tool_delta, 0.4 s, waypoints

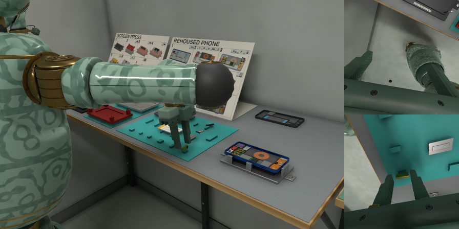R 3 429 815, 11 99 -11, 70 0 72, 33. L -599 251 1197, 0 100 0, 82 0 -57, 110. Base. Camera 463, -3 38 92, 100 7 0

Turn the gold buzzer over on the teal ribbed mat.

R493500499501558500500 L501500500500500500500 B500500500
